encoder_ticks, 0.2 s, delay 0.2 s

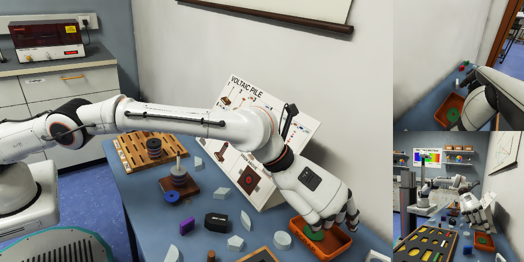R joints 40 58 30 -17 54 32, 795 -561 109, 47 12 -87, 26 -97 0, 82, tips 21 -2 177, 22 140 178, 9 62 106, -14 57 94, -30 56 85. Torso joints 350. Camera 326 -806 576, 39 76 -52, 90 -45 2
2501,2707,2391,1858,2660,2409,82,21,-2,177,22,140,178,9,62,106,-14,57,94,-30,56,85,350

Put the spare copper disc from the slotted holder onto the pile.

2470,2509,2660,1757,2641,2488,55,21,17,177,22,120,178,9,62,106,-14,57,94,-30,56,85,350
